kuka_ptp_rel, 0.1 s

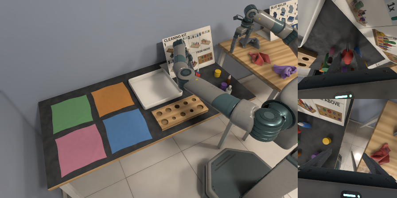R joints 81 48 -58 98 -93 115 -133, 612 -340 998, 0 0 -100, 0 -100 0, 128. L joints 83 8 -82 48 -72 94 -98, 693 0 864, -35 -31 -88, 67 -74 0, 47. Torso joints 634. Base. Camera -34 849 1810, 56 -35 -75, -56 -83 -4

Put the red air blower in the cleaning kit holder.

L: PTP_REL {A1 1.15, A2 0.17, A3 0.47, A4 0.55, A5 0.57, A6 0.99, A7 0.94}
L: GRIP(41.8)
